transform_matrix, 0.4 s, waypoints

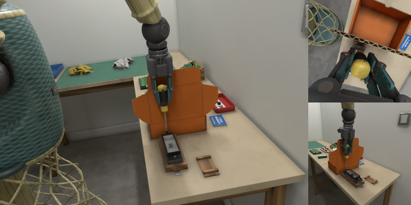R 564 -37 210, 0 7 -100, 100 -1 0, 31. Camera 456 -809 549, 9 90 -42, 98 -15 -12
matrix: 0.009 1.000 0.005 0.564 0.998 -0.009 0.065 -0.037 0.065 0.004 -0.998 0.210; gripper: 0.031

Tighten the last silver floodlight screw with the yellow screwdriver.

matrix: -0.025 1.000 0.000 0.564 0.998 0.025 0.057 -0.038 0.057 0.001 -0.998 0.218; gripper: 0.022
